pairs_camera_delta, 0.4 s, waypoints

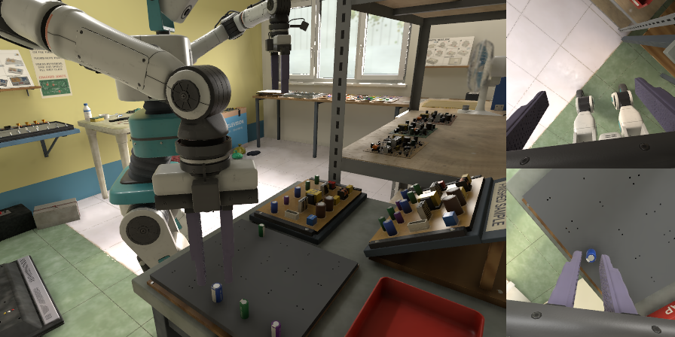R -56 153 452, 3 94 33, 99 -6 9, 27. L 93 -283 1077, 4 94 34, 16 33 -93, 128. Base. Camera 1217, -4 -94 -34

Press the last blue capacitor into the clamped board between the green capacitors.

R: position x=+1 y=+29 z=+10 rotation rx=-0.1 ry=+0.0 rz=+0.0 | L: position x=+0 y=+0 z=+0 | base forward=+0 left=+0 turn_left=+0.0
